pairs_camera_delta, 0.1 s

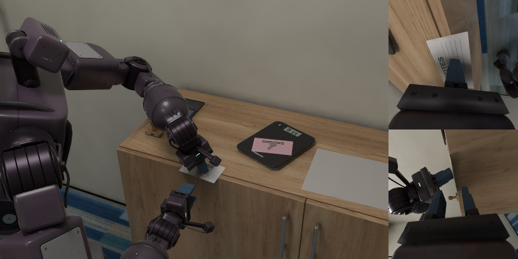R -18 188 1400, 36 -52 77, 4 84 55, 36. L 25 118 1478, 34 65 68, -77 61 -20, 0. Camera 940, -5 -83 -56

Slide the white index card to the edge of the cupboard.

R: position x=+13 y=-14 z=+25 | L: position x=-3 y=-8 z=-8 rotation rx=-0.5 ry=-0.1 rz=+0.2 grip=+1
